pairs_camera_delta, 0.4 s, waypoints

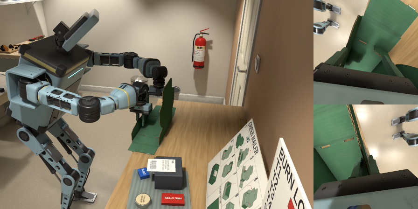R -91 105 1410, -1 91 42, -95 -14 27, 20. L 4 9 1509, -6 93 36, 100 8 -3, 104. Base. Camera 1605, 0 -89 -45

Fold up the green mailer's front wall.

R: position x=+2 y=-45 z=-23 rotation rx=+0.2 ry=+0.4 rz=+0.4 | L: position x=+0 y=+11 z=+6 rotation rx=+0.2 ry=-0.2 rz=+0.3 grip=-1 | base forward=+0 left=+0 turn_left=+0.0
